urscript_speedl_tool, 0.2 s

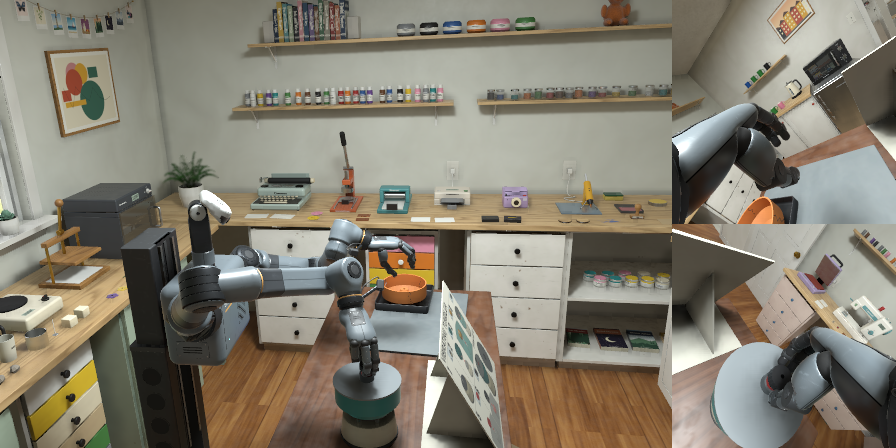R 36 749 1204, 0 100 2, 24 2 -97, 40, tips 16 18 124, 26 74 125, 6 73 124, -13 41 60. L 174 699 1664, 45 89 3, -89 45 -7, 44, tips 16 -17 123, 26 -77 125, 6 -77 125, -15 -77 121. Base. Camera 943, -1 31 95, 100 5 0

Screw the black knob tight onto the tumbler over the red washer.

speedl(in_tool([0.005, 0.002, 0.004, 0.00, -0.02, -1.98]), a=5) # right
rq_move(150) # right
set_thumb([0.002, 0.006, 0.000]) # right
set_index([0.000, 0.000, 0.000]) # right
set_middle([0.000, 0.000, 0.000]) # right
set_ring([0.001, -0.003, 0.016]) # right
speedl(in_tool([0.000, 0.000, 0.000, 0.00, 0.00, 0.00]), a=5) # left
rq_move(138) # left
set_thumb([0.000, 0.000, 0.000]) # left
set_index([0.000, 0.000, 0.000]) # left
set_middle([0.000, 0.000, 0.000]) # left
set_ring([0.000, 0.000, 0.000]) # left
set_base([0.000, 0.000, 0.00])
